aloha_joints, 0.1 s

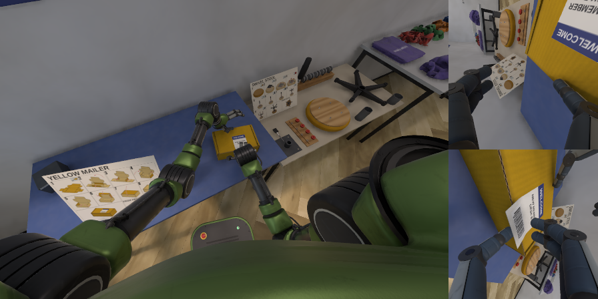R joints -13 -13 119 -11 -97 22, 492 -202 98, 77 -23 -60, 61 -4 79, 24, tips 0 -22 145, 12 20 146, -12 19 146. L joints -27 35 60 14 -81 -47, 651 -198 140, 25 -83 -50, -14 48 -86, 93, tips 0 55 146, 12 -54 147, -12 -54 147. Torso joints 644. Base. Camera 94 -14 853, 48 -10 -87, -20 -98 0
[-0.470, 0.610, 1.050, 0.249, -1.420, -0.819, 0.73, 0.000, 0.055, 0.146, 0.012, -0.054, 0.147, -0.012, -0.054, 0.147, -0.235, -0.228, 2.071, -0.196, -1.685, 0.388, 0.19, 0.000, -0.022, 0.145, 0.012, 0.020, 0.146, -0.012, 0.019, 0.146, 0.644, 0.000, 0.000, 0.000]

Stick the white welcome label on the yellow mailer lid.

[-0.460, 0.601, 1.096, 0.259, -1.469, -0.862, 0.99, 0.000, 0.085, 0.138, 0.012, -0.058, 0.147, -0.012, -0.058, 0.147, -0.235, -0.226, 2.071, -0.196, -1.687, 0.389, 0.19, 0.000, -0.021, 0.145, 0.012, 0.019, 0.147, -0.012, 0.020, 0.146, 0.643, 0.000, 0.000, 0.000]
